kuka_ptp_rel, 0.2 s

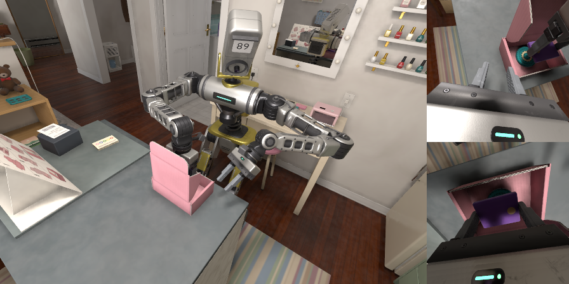R joints 91 2 -81 67 -92 99 -110, 485 38 89, -1 0 -100, 9 100 0, 85. L joints 74 73 -69 129 -112 56 30, 463 203 116, 62 -36 -69, -50 -86 0, 40. Torso joints 373. Base. Camera 941 389 670, -71 -37 -60, -50 86 7

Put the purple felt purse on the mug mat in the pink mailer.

R: PTP_REL {A1 0.05, A2 -1.30, A3 -0.20, A4 -2.62, A5 -0.22, A6 -0.30, A7 -1.33}
R: GRIP(81.9)
